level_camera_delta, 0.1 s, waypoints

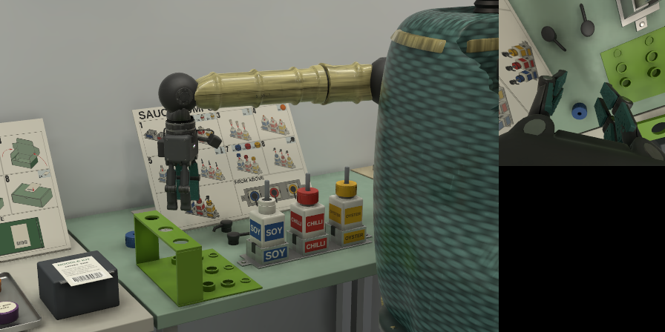R -149 553 1710, 1 100 0, -20 0 -98, 61. Camera 660, 0 27 96, 100 1 0

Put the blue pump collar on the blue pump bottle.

R456519501501468501500
